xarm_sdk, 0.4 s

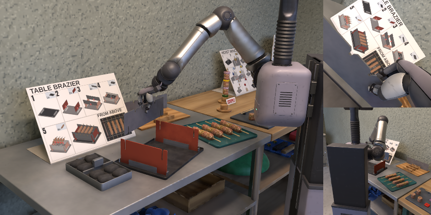R 544 -76 172, 4 -2 -100, 89 -45 5, 0, tips 13 33 104, 21 42 105, 6 42 105, -9 37 47. Base. Camera 375 1358 641, 7 -95 -30, -100 -8 2
arm.set_servo_cartesian([543.9, -75.9, 172.2, 177.2, 0.0, 63.1])
arm.set_gripper_position(0)
arm.move_thumb(12.8, 32.7, 103.8)
arm.move_index(21.3, 41.5, 105.2)
arm.move_middle(5.6, 42.5, 105.1)
arm.move_ring(-8.6, 36.6, 46.7)
base.move(0.0, 0.0, 0.0)

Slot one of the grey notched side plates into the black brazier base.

arm.set_servo_cartesian([546.8, -52.5, 165.3, 177.5, -0.3, 63.5])
arm.move_thumb(17.7, 62.9, 86.0)
arm.move_index(14.9, 26.9, 98.3)
arm.move_middle(3.3, 26.4, 94.5)
arm.move_ring(-8.5, 36.2, 46.7)
base.move(0.1, -0.1, 0.0)
